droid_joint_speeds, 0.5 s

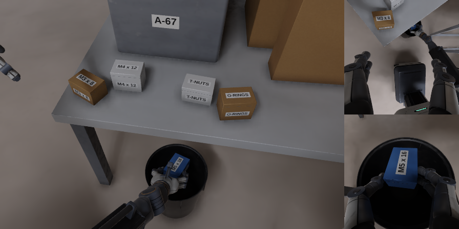R joints -10 55 255 50 -13 31, 756 2 289, 67 30 -68, 40 -91 0, 61, tips 0 -40 145, 12 39 147, -12 37 146. L joints 20 117 44 18 -105 72, 505 262 825, 27 -21 -94, -9 -98 20, 126, tips 0 75 145, 12 -74 147, -12 -74 147. Torso joints 336. Camera 433 -297 1193, 45 43 -78, 69 -73 0

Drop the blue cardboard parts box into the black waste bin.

[0.00, 0.02, -0.011, -0.06, -0.01, 0.06, 0.36, 0.000, -0.038, 0.002, 0.000, 0.036, 0.002, 0.000, 0.037, 0.001, 0.00, 0.00, 0.000, 0.00, 0.00, 0.00, 0.00, 0.000, 0.000, 0.000, 0.000, 0.000, 0.000, 0.000, 0.000, 0.000, 0.000]
